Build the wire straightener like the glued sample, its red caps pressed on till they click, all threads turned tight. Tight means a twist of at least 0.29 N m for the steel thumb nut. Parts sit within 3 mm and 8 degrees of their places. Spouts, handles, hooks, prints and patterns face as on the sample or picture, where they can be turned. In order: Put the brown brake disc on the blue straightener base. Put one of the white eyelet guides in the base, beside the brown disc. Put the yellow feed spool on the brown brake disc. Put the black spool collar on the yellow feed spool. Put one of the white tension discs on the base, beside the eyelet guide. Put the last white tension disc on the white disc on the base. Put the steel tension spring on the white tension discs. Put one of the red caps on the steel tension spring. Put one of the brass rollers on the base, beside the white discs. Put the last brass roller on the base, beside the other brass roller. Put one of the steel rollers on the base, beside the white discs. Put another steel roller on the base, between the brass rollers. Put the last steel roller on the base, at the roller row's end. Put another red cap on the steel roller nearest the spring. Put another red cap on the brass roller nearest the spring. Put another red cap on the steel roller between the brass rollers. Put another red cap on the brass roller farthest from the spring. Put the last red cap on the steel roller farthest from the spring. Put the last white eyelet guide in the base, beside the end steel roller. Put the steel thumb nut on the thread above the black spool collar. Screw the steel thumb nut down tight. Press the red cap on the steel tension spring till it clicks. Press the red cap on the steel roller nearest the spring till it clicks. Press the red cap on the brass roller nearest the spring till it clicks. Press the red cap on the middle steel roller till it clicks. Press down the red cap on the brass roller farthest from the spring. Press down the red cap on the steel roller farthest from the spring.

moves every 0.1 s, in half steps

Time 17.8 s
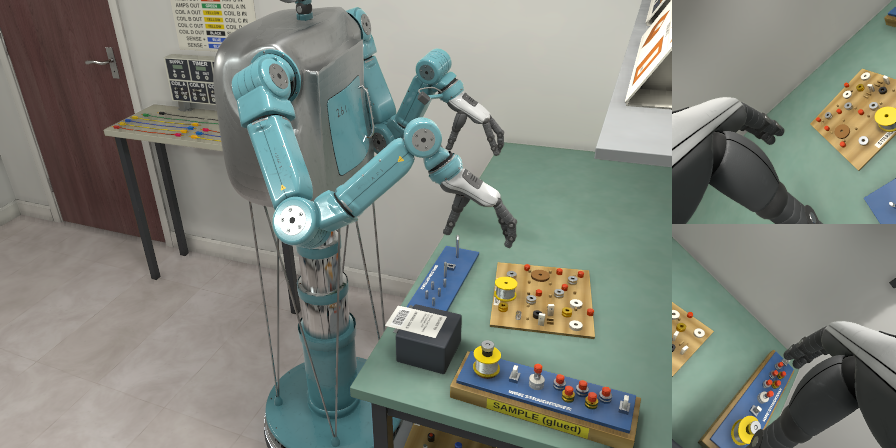C529 R559657518500600500592500460096t515488623i521606624m504606625e476647522 L576657620500600500408500540096t515512623i521394624m504394625e528665667

hold
B500501497
B499503491
B497507482
B495510472
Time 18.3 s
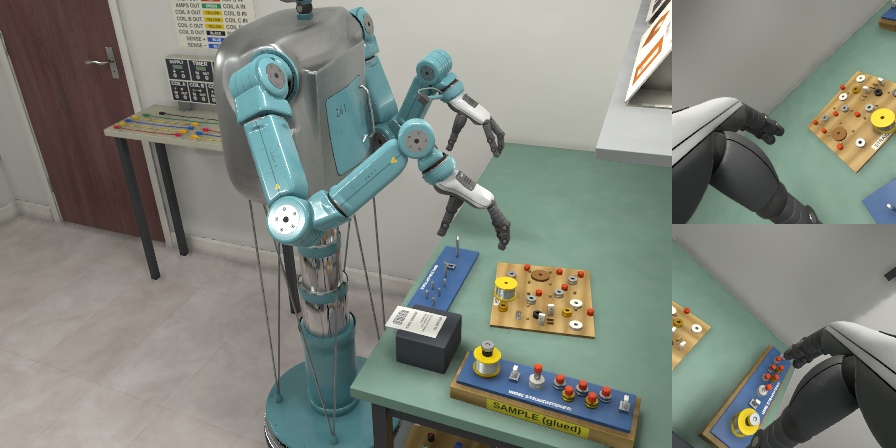C529 R555657516500600500590500457096t515488623i521606624m504606625e473647523 L576657618500600500410500543096t515512623i521394624m504394625e529665667

B494513463
B494516455
B493519448
B492521441
B491523435
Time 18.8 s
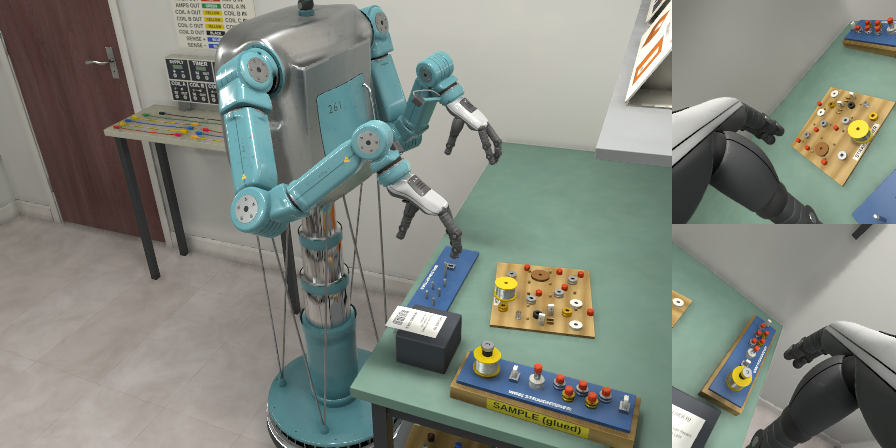C529 R532657514500600500580500440096t515488623i521606624m504606625e454647535 L573657610500600500420500560096t515512623i521394624m504394625e536665666

B491525430
B490527426
B490528423
B490529421
B489529420
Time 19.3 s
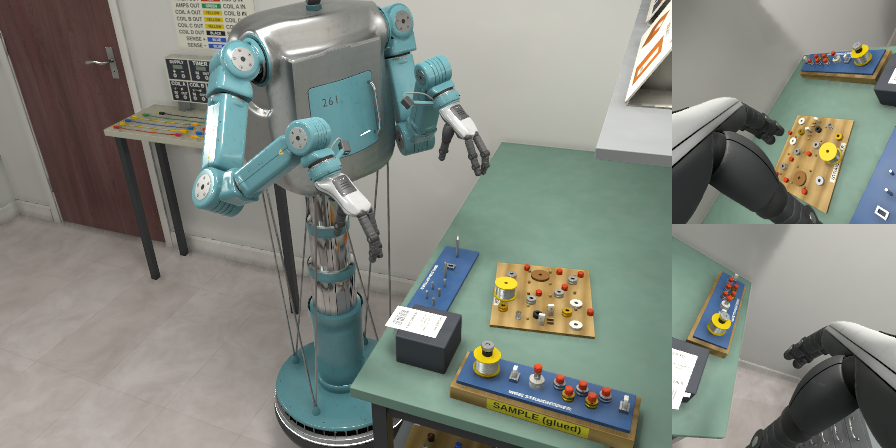C529 R501657517500600500562500421096t515488623i521606624m504606625e430647561 L565657599500600500438500579096t515512623i521394624m504394625e545665663

B489529421
B490528422
B491527424
B491526428
B491525433
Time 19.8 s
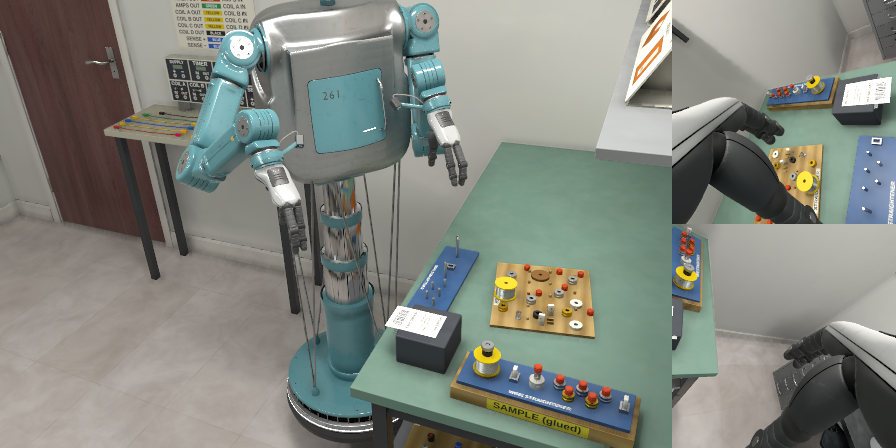C529 R466657532500600500533500406096t515488623i521606624m504606625e413647594 L553657590500600500467500594096t515512623i521394624m504394625e554665657

B491522438
B492520444
B493517451
B494515459
B495512468
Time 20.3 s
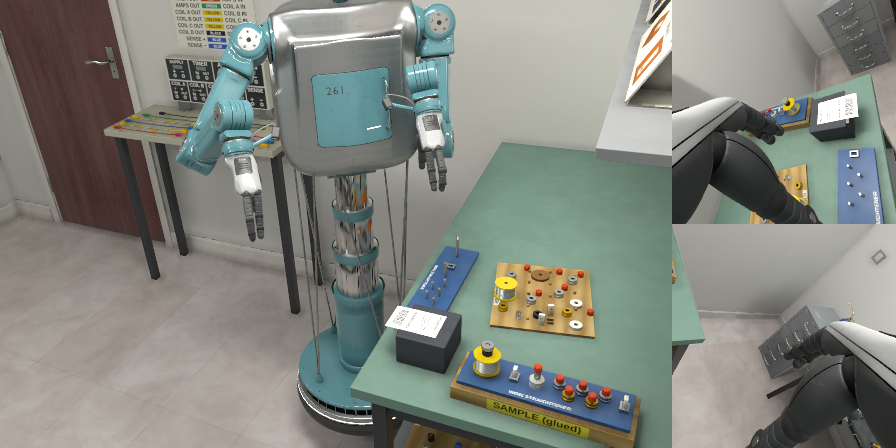C529 R448657547500600500515500401096t515488623i521606624m504606625e408647619 L545657586500600500485500599096t515512623i521394624m504394625e559665652

B497508476
B498505485
hold
hold
hold
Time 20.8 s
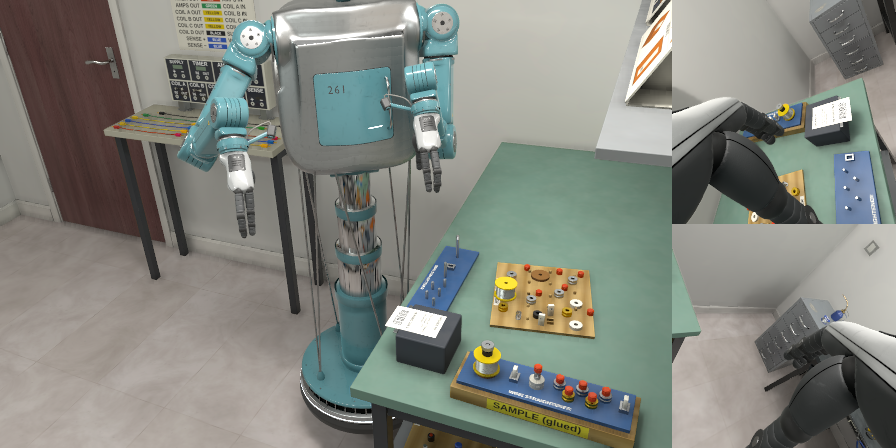C529 R445657550500600500511500401096t515488623i521606624m504606625e407647624 L543657586500600500489500599096t515512623i521394624m504394625e560665651

hold
hold
R500508500e500508500 L500508500e496508501
R500522500e498522500 L500522500e492524501
R500540500e498538498 L500538500e490540500
R500550498e498548500 L500550498e491548505
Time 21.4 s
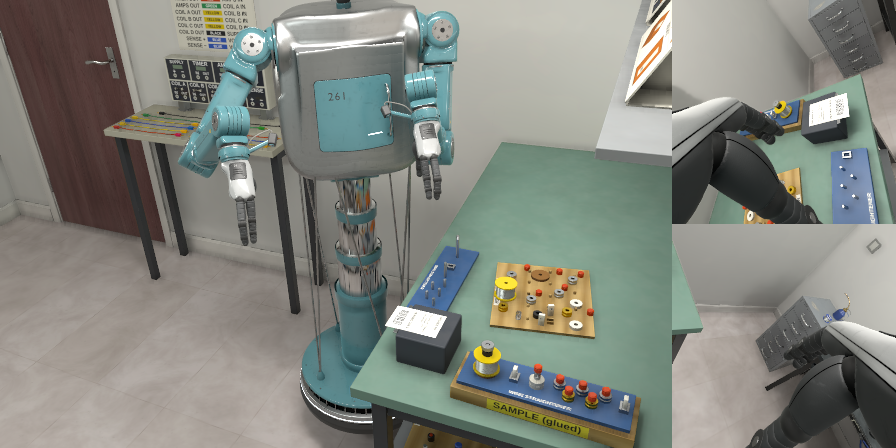C529 R445663550500600500511500401096t515488623i521606624m504606625e407651624 L543663586500600500489500599096t515512623i521394624m504394625e558669651

R500556498e498550502 L500556498e492550509
R500552500e498548502 L500552500e493548507
R500546502e498546498 L500544502e494546501
R500542500e499544496 L500542500e494544497
R500542500e499544496 L500544498e494544497
